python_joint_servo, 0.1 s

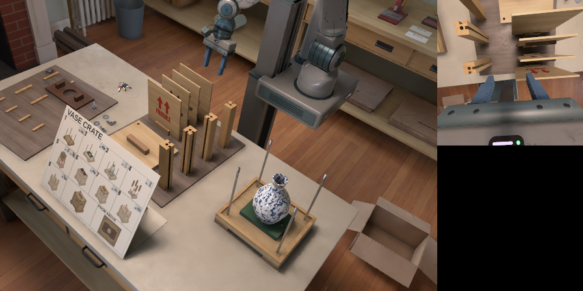R joints 93 16 -47 122 30 43 -67, -214 -328 310, 0 -19 -98, -100 3 0, 60. Torso joints 608. Base. Camera 494 -1308 1095, -39 61 -70, 76 63 13
arm.servo_j([1.618, 0.281, -0.816, 2.125, 0.518, 0.749, -1.168])
arm.gripper.move(0.060)
torso.move(0.608)
base.move(0.000, 0.000, 0.000)

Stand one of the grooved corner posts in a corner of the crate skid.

arm.servo_j([1.622, 0.284, -0.814, 2.122, 0.521, 0.752, -1.172])
base.move(0.050, 0.000, -0.001)
